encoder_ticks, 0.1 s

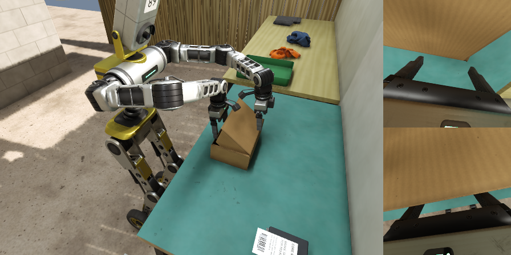R joints 107 5 -112 92 -81 69 85, 427 37 96, 14 0 -99, -1 -100 0, 110. L joints 90 18 -86 63 78 -92 45, 587 128 133, 15 10 -98, -2 100 10, 110. Torso joints 423. Base. Camera 640 -701 745, -33 69 -65, 90 43 -1
3268,2100,771,3097,1127,2828,3013,110,3075,2255,1072,2765,2939,1003,2557,110,423,0,0,2048

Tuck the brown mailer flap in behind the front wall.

3262,2099,767,3094,1125,2824,3012,110,3065,2383,1139,2913,3002,1011,2567,110,422,0,0,2048
